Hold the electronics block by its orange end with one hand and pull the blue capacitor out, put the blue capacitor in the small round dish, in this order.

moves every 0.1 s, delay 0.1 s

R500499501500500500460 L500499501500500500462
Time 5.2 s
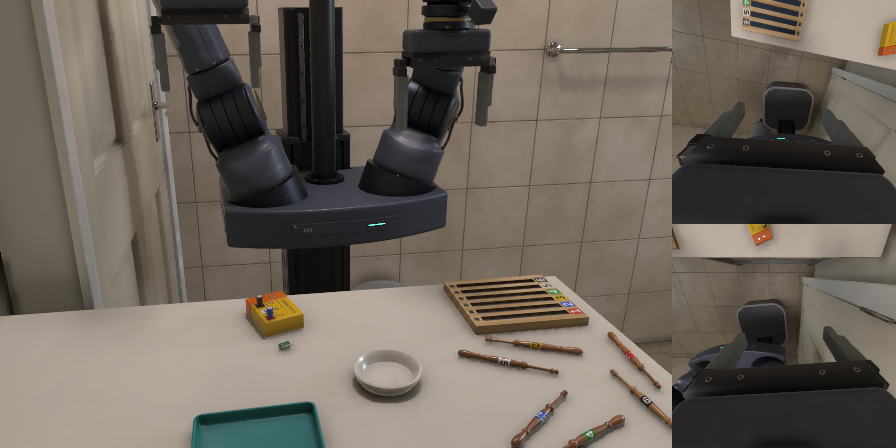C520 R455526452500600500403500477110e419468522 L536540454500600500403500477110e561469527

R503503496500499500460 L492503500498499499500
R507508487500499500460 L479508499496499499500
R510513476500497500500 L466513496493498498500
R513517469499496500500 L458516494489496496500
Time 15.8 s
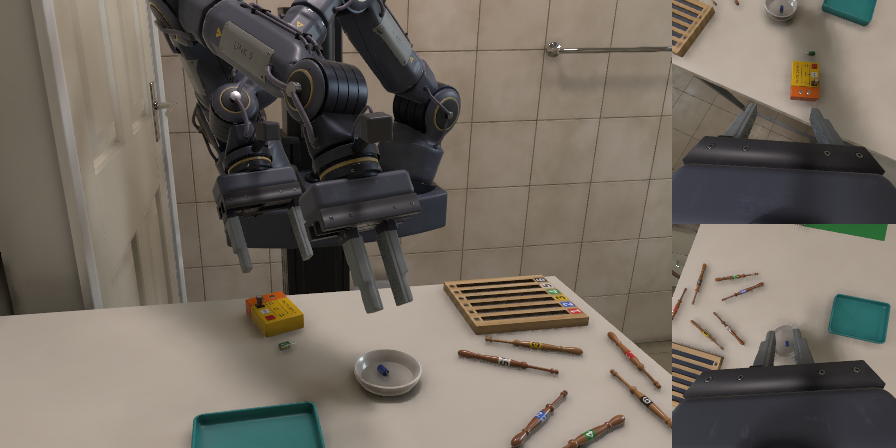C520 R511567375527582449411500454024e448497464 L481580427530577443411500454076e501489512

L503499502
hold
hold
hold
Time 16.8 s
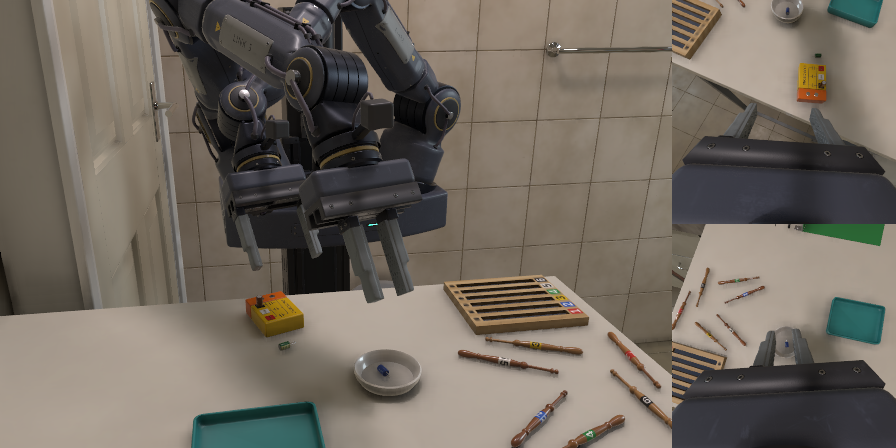C520 R511567375527582450411500454024e448496464 L481580428530577443412500453076e501489512

done
